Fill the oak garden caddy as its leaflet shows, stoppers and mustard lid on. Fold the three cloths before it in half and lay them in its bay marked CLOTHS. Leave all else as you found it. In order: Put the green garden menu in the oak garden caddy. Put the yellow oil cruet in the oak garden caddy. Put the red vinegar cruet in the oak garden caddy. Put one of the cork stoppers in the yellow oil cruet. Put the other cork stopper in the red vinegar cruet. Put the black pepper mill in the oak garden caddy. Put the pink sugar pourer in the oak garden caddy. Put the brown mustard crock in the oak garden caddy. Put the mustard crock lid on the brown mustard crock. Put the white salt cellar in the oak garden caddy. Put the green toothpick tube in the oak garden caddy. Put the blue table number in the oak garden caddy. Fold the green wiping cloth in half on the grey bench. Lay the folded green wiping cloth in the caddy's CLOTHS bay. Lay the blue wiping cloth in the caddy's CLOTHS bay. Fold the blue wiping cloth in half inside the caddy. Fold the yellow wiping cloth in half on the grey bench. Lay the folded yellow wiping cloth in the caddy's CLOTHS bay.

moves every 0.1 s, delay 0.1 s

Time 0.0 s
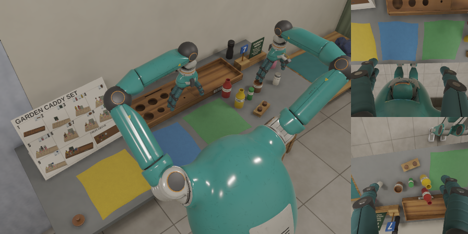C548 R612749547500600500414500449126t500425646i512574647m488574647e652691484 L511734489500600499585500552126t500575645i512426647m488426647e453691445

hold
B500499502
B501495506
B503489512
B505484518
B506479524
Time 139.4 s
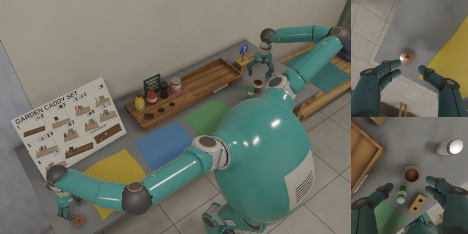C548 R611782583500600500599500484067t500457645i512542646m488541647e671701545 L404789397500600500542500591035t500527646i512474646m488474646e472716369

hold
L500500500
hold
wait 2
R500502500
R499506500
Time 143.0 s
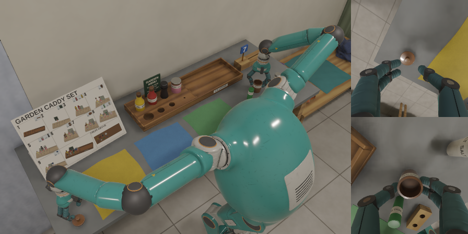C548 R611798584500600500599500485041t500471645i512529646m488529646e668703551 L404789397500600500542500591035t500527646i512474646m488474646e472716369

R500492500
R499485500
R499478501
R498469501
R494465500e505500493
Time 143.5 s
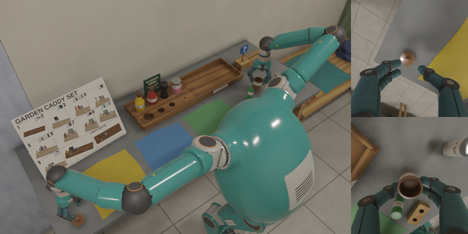C548 R611790584500600500599500485041t500471645i512529646m488529646e670701548 L404789397500600500542500591035t500527646i512474646m488474646e472716369

R482469497
R468477493
R459487491
R455495490
R453499489499501500500
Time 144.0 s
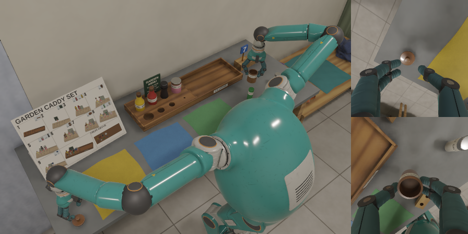C548 R596777581500600500599500485041t500471645i512529646m488529646e664708559 L404789397500600500542500591035t500527646i512474646m488474646e472716369

R453499488
R454499487
R454500485
R455500483
R455500482e452521526
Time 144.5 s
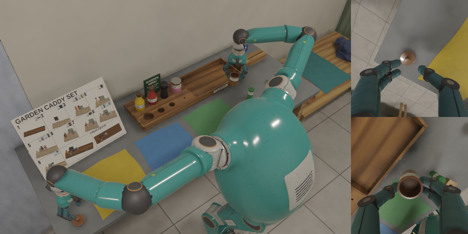C548 R572777573501600499599499484041t500471645i512529646m488529646e643724579 L404789397500600500542500591035t500527646i512474646m488474646e472716369

R456500481
R457500480500500501500
R458501478
R458501478
R458501478
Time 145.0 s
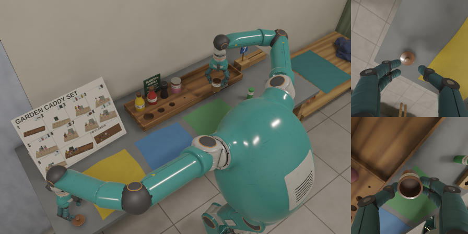C548 R548778563500600499599500484041t500471645i512529646m488529646e615732587 L404789397500600500542500591035t500527646i512474646m488474646e472715369

R458501478
R458501477
R458501477
R458501478
R458501478e455499487
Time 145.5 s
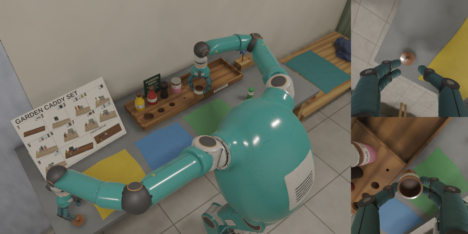C548 R525778551500600499599500484041t500471645i512529646m488529646e588736584 L404789397500600500542500591035t500527646i512474646m488474646e472715369

R458501477
R458501477
R458500478
R458501479
R457501480
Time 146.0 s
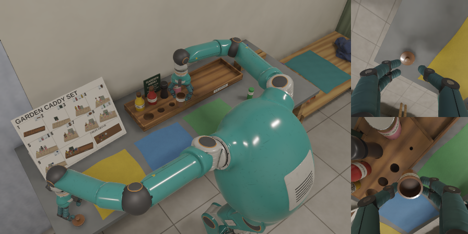C548 R502779539500600499599499484041t500471645i512529646m488529646e564735573 L404789397500600500542500591035t500527646i512474646m488474646e472716369

R456501481
R455501484
R455502487
R458502490
R462502493
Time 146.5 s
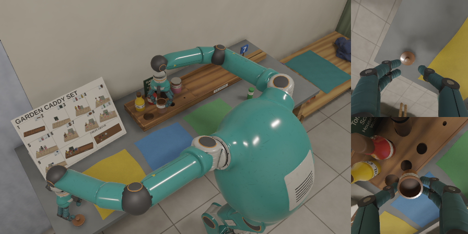C548 R479780530501600499599499484041t500471645i512529646m488529646e546733555 L404789397500600500542500591035t500527646i512474646m488474646e472716369

R470505495
R480508497
R490509499
R497507500
R500505500
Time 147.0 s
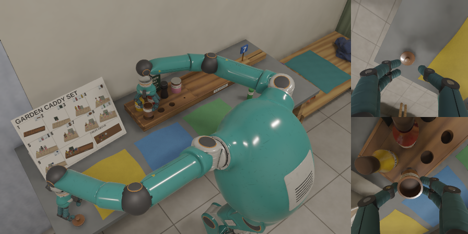C548 R467784528500600499599500484041t500471645i512529646m488529646e539734545 L404790397500600500542500591035t500527646i512474646m488474646e472716369

hold
hold
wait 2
R500501500
R500502500
R500504500
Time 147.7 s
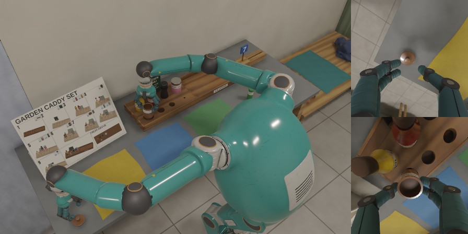C548 R467785528500600499599500484041t500471645i512529646m488529646e540735545 L404789397500600500542500591035t500527646i512474646m488474646e472716369

R500505500
R500505500
R500505500
R500505499
R500505499
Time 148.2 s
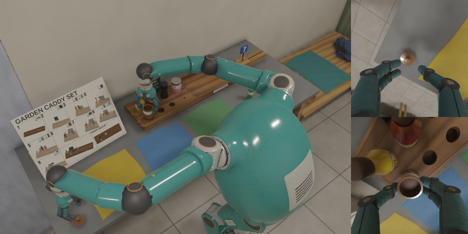C548 R467788528500600499599500484041t500471645i512529646m488529646e540736545 L404789397500600500542500591035t500527646i512474646m488474646e472716369

R500505500
R500505500
R500504500
R500504500
R500505500
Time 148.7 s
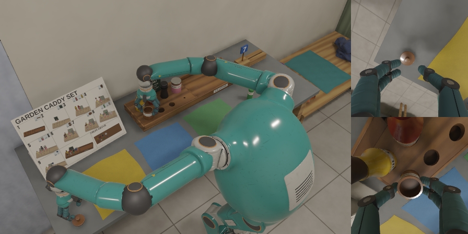C548 R467791528500600499599500484041t500471645i512529646m488529646e540738545 L404789397500600500542500591035t500527646i512474646m488474646e472716369

R500505500
R501505500
R501505500
R500505500
R500505500
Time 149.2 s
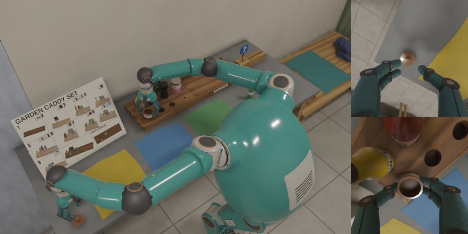C548 R467794528500600499599500484041t500471645i512529646m488529646e540739545 L404789397500600500542500591035t500527646i512474646m488474646e472716369

R500505500
R500504500
R500499500
hold
hold
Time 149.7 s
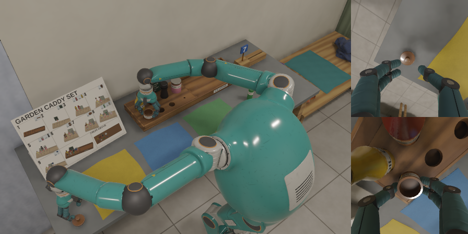C548 R467794528500600499599500484040t500471645i512529646m488528646e540740545 L404790397500600500542500591035t500527646i512474646m488474646e472716369

hold
hold
hold
Rt500510498i500492498m500493499 Lt500495500i500504500m500504500
R500500501t500499500i500499500m500499500
Rt500499500i500502500m500501500 Lt500495500i500504500m500504500
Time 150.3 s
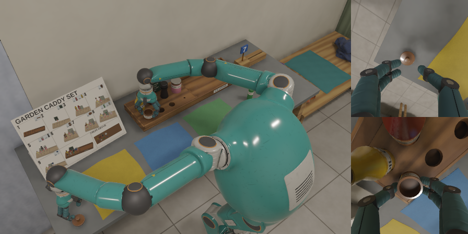C548 R467794528500600499599500484042t500470645i512530646m488529647e540740545 L404789397500600500542500591030t500524646i512476646m488476646e472716369

Rt500498500i500503500m500503500 Lt500499500i500501500m500501500
Rt500497500i500504500m500504500 Lt500492498i500505499m500505499
Rt500495500i500505500m500505500 Lt500499500i500502500m500502500
Lt500492498i500505499m500505499
Ri500502500 Lt500502501i500500501m500500501
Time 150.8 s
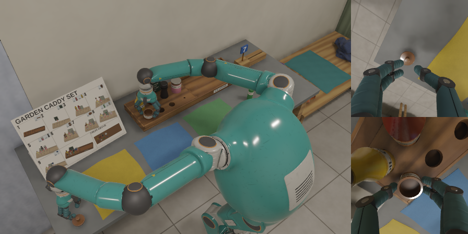C548 R467794528500600499599500484053t500464645i512535647m488534647e540740546 L404789397500600500542500591019t500517644i512481646m488481646e472716369

hold
Lt500504501i500499501m500499501
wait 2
L500501500
hold
R500498499 L500501500
